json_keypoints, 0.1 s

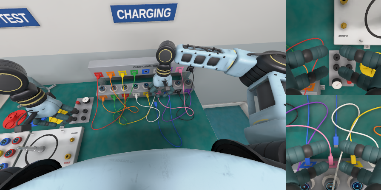R 377 -122 906, -24 0 -97, 2 100 -1, 14, tips 19 -15 109, 19 15 109, -19 16 109, -19 -15 109. L 268 303 945, -20 0 -98, 0 100 0, 14, tips 19 15 109, 19 -15 109, -19 -15 109, -19 15 109. Base. Head -6 57. Camera 122 -6 1330, 53 -5 -84, -10 -100 0
{"right": {"points": [405.9, -121.9, 1022.8, 377.1, -139.2, 906.4, 377.7, -105.4, 906.1], "thumb": [18.6, -14.9, 108.9], "index": [18.6, 15.2, 109.0], "middle": [-18.6, 15.7, 109.4], "ring": [-18.6, -15.2, 109.2]}, "left": {"points": [292.5, 303.1, 1062.2, 268.3, 319.8, 944.6, 268.3, 285.8, 944.7], "thumb": [18.6, 15.3, 109.2], "index": [18.6, -14.9, 108.6], "middle": [-18.6, -15.1, 109.1], "ring": [-18.6, 15.2, 109.0]}, "base": [0.0, 0.0, 0.000], "head": [-0.099, 1.001]}

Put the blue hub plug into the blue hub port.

{"right": {"points": [354.1, -116.4, 998.4, 324.2, -132.5, 882.0, 325.1, -98.6, 882.1], "thumb": [18.6, -14.1, 109.1], "index": [18.6, 15.2, 108.9], "middle": [-18.6, 16.0, 110.0], "ring": [-18.6, -14.9, 109.0]}, "left": {"points": [292.5, 303.1, 1062.2, 268.3, 319.7, 944.6, 268.3, 285.9, 944.7], "index": [18.6, -15.0, 108.6], "middle": [-18.6, -15.0, 109.2], "ring": [-18.6, 15.1, 109.1]}}
